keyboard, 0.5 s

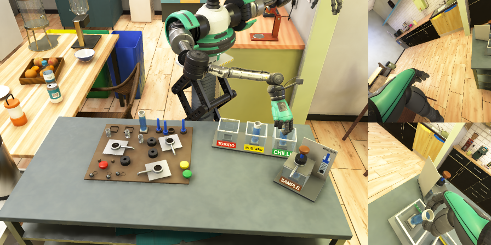R 421 853 987, 13 99 9, 16 7 -98, 23, tips 15 27 124, 24 64 125, 6 64 125, -10 43 56, -22 42 51. L 676 520 1492, 0 100 0, -65 0 76, 96, tips 15 12 123, 21 -106 124, 4 -106 125, -13 -107 122, -28 -104 102. Base. Camera 985, -1 64 77, 100 1 0

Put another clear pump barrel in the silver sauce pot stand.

R> d8 f6 w5 k2 j4 x15 thumb -2 -1 1
